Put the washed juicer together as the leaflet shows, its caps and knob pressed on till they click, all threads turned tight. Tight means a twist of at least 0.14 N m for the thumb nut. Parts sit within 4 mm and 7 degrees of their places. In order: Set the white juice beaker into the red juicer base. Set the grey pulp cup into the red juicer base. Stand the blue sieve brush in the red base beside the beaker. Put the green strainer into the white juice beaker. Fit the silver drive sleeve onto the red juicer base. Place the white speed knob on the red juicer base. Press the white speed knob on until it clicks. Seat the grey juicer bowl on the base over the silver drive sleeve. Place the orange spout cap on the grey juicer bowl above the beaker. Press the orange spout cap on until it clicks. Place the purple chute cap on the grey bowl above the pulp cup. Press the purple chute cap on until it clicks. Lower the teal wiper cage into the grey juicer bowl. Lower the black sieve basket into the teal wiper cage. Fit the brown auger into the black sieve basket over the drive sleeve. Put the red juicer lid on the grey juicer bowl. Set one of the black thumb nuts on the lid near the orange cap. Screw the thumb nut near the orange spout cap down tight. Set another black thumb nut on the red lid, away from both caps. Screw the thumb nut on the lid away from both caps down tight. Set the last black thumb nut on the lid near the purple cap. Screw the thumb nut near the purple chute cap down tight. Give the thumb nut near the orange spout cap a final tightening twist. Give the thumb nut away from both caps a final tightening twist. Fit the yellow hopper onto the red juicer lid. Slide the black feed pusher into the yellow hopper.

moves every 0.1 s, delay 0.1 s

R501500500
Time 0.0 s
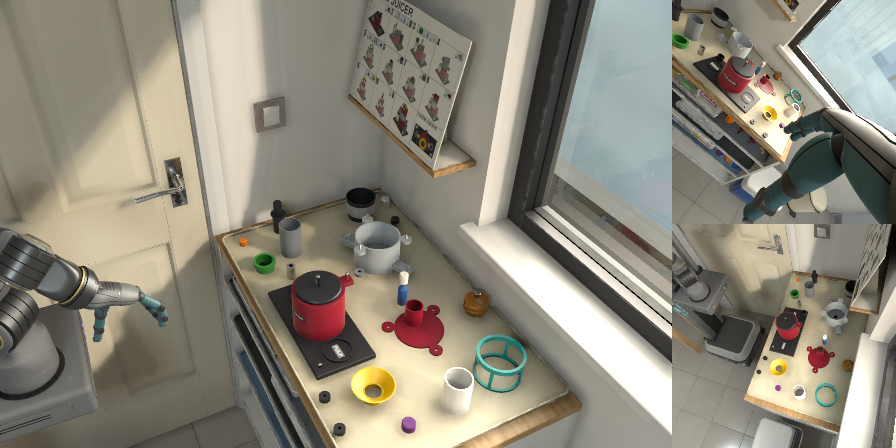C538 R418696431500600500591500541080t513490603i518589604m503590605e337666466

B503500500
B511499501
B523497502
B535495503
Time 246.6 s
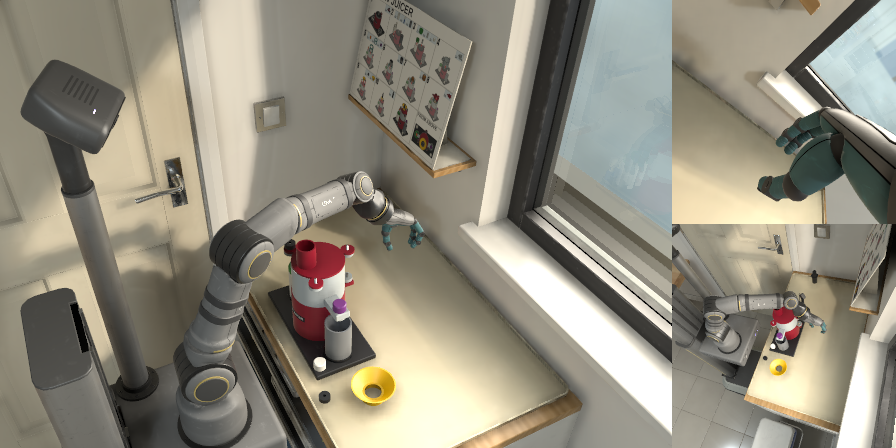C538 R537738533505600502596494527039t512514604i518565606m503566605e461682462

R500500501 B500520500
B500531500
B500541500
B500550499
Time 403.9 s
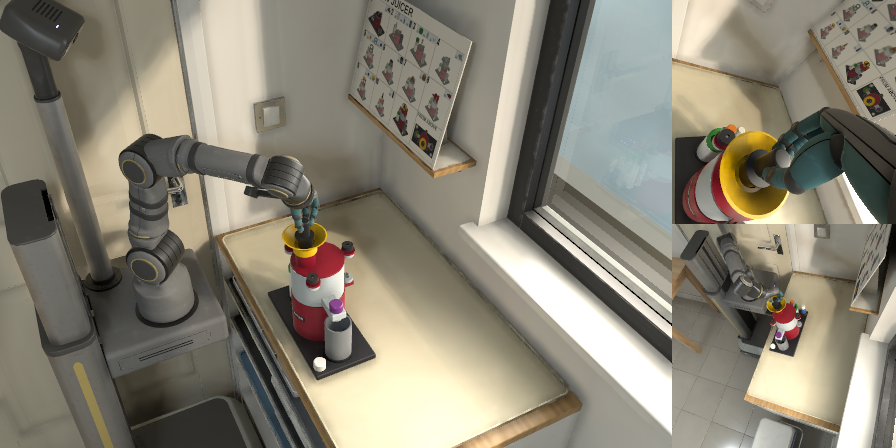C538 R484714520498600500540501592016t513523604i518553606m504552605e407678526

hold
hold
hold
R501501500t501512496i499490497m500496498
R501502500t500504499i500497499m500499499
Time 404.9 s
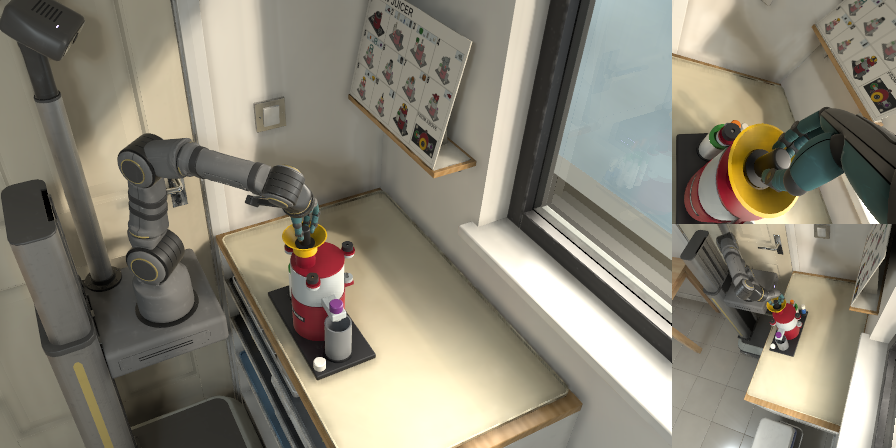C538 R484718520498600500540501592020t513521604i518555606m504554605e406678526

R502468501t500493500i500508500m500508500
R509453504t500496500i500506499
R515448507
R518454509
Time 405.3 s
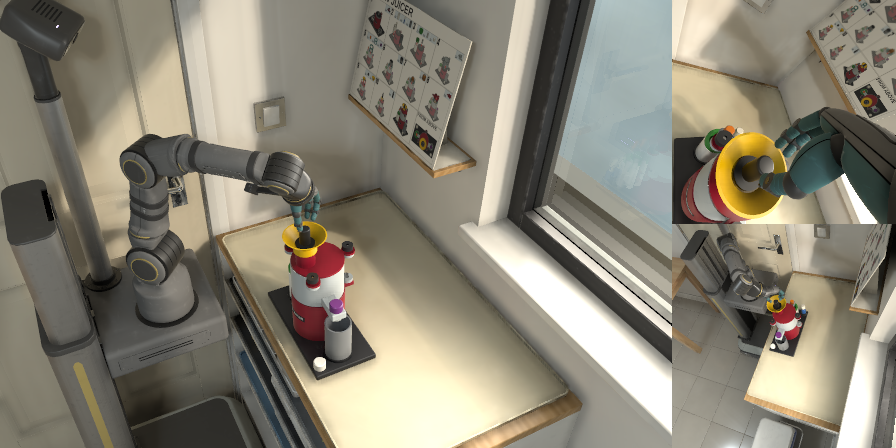C538 R484711520498600500540501592032t513517604i518562606m503560605e408678525

R517465509i499500500
R512479506
hold
hold
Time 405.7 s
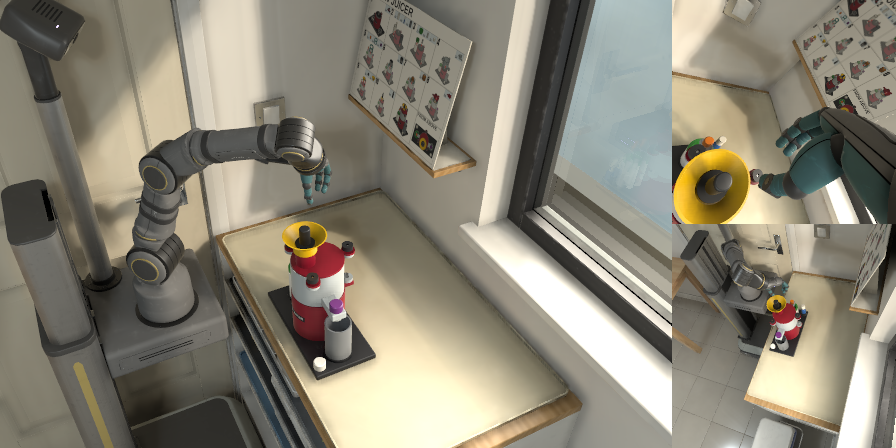C538 R490695523498600500540501592034t513516604i518563605m503562605e418680523

hold
hold
hold
hold
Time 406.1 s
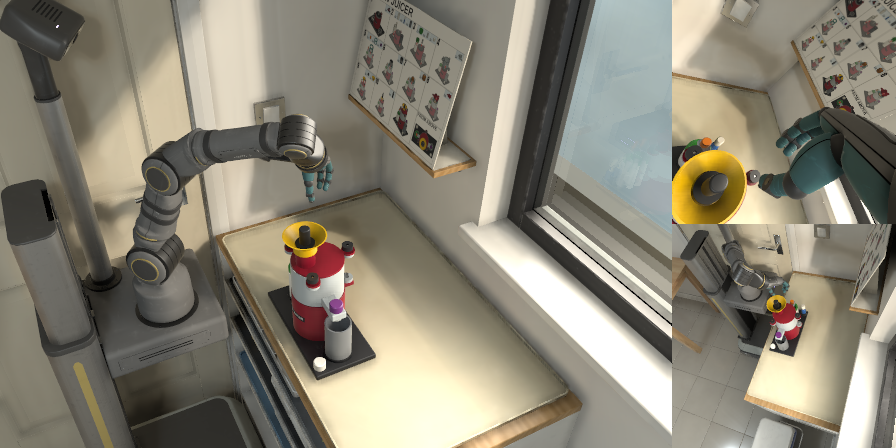C538 R491694523498600500540501592034t513516604i517563605m503562605e418680523

hold
hold
hold
hold
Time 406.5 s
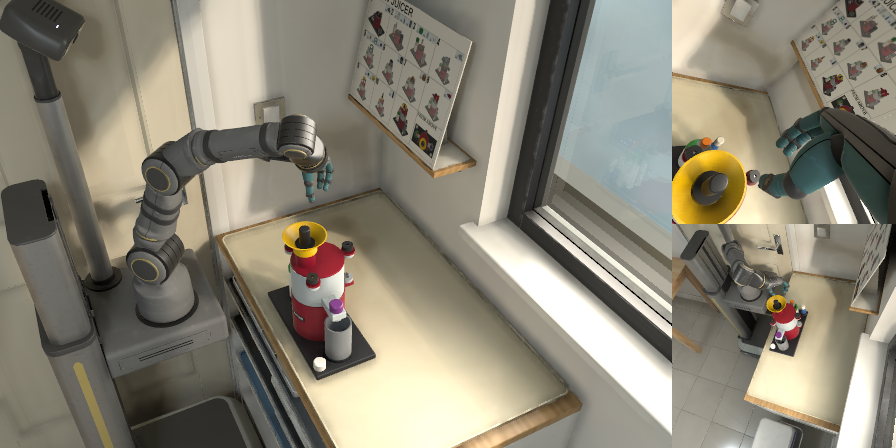C538 R491694523498600500540501592034t513516604i517563605m503562605e418680523

done
